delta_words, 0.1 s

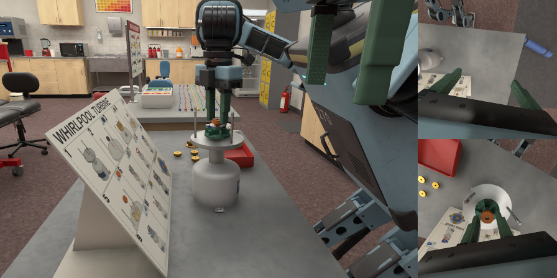R 23 158 628, 1 100 -1, 68 -1 -74, 35. L 123 27 260, 0 100 0, -4 0 -100, 110. Base. Camera 375, 0 32 95, 100 -1 0

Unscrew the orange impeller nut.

R down 1 cw 26 L right 0
